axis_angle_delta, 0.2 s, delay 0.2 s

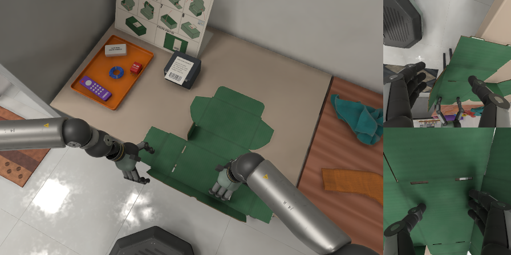R 540 -93 22, -4 13 -99, -100 -1 4, 85, tips 0 -52 145, 23 51 147, 0 50 147, -23 51 147. L 463 176 50, 15 -43 -89, 98 16 9, 85, tips 0 52 145, 23 -51 147, 0 -51 147, -23 -50 147. Base. Camera 346 -40 942, 33 14 -93, 44 -90 2

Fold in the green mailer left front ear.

right position: -0.2 -0.1 -0.9; rotation: 0.69 -0.32 -0.65 0.7; gripper: 8.6; thumb: 0.0 -0.1 0.1; index: 0.0 0.1 0.1; middle: 0.0 0.0 0.0; ring: 0.0 0.0 0.0
left position: 6.0 -1.0 0.6; rotation: 0.32 -0.49 0.81 8.0; gripper: 8.5; thumb: 0.0 0.0 0.0; index: 0.0 0.0 0.0; middle: 0.0 0.0 0.0; ring: 0.0 0.0 0.0
base: 0.0 0.0 0.0
